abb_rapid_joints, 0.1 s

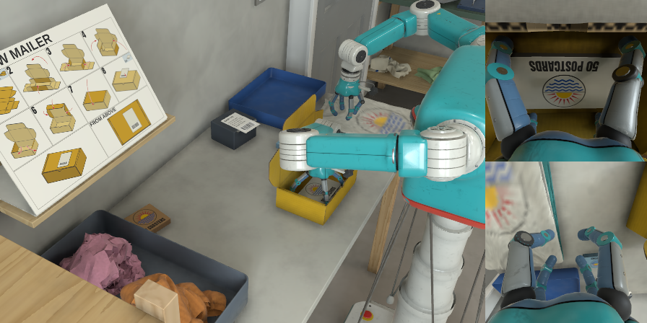R joints 73 61 -79 110 86 -78 26, 424 -243 932, -1 0 -100, 79 62 0, 50, tips 0 -32 123, 32 0 123, 0 32 123, -32 0 123. L joints 76 25 -94 95 74 -70 42, 384 56 815, 2 3 -100, -68 73 0, 126, tips 0 87 114, 87 0 114, 0 -86 115, -86 0 115. Torso joints 485. Base. Camera -57 1286 1868, 40 -70 -59, -86 -50 1
T_ROB_R: MoveAbsJ [73.3,61.3,-78.7,110.5,85.7,-77.7,26.3], vmax, fine, tool0;
T_ROB_R: g_MoveTo 50.2;
T_ROB_R: Set_thumb [0.0,-31.9,123.3];
T_ROB_R: Set_index [31.9,0.0,123.2];
T_ROB_R: Set_middle [0.0,31.7,123.2];
T_ROB_R: Set_ring [-31.6,0.0,123.2];
T_ROB_L: MoveAbsJ [75.8,25.1,-93.9,95.3,73.7,-69.9,42.4], vmax, fine, tool0;
T_ROB_L: g_MoveTo 126.1;
T_ROB_L: Set_thumb [0.0,86.9,114.5];
T_ROB_L: Set_index [87.1,0.0,113.9];
T_ROB_L: Set_middle [0.0,-86.5,114.5];
T_ROB_L: Set_ring [-86.2,0.0,114.6];
Set_torso [485.0];
Set_base [0.0,0.0,0.0];

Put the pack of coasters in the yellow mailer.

T_ROB_R: Set_thumb [0.0,-31.3,123.0];
T_ROB_R: Set_index [31.8,0.0,123.1];
T_ROB_R: Set_middle [0.0,32.4,123.3];
T_ROB_R: Set_ring [-31.8,0.0,123.1];
T_ROB_L: MoveAbsJ [77.1,26.2,-92.8,97.2,74.9,-71.1,42.7], vmax, fine, tool0;
T_ROB_L: Set_thumb [0.0,86.8,114.5];
T_ROB_L: Set_index [86.7,0.0,114.2];
T_ROB_L: Set_middle [0.0,-86.6,114.4];
T_ROB_L: Set_ring [-86.9,0.0,114.2];
Set_base [-0.1,0.0,0.0];
